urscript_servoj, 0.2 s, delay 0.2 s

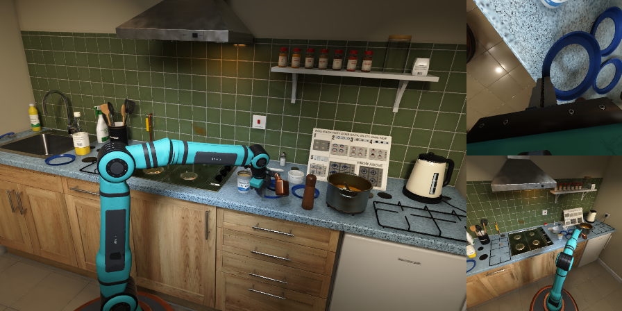R joints 32 0 99 12 64 54, 645 -314 68, 35 1 -94, 94 1 35, 3. Base. Camera -440 -897 720, 77 53 -36, 58 -81 3
servoj([0.5583, 0.0020, 1.7313, 0.2161, 1.1155, 0.9357])
rq_move(248)
set_base([0.000, 0.000, 0.0000])

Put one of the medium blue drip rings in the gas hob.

servoj([0.5595, -0.1020, 1.6996, 0.2501, 1.2844, 0.8012])
rq_move(255)
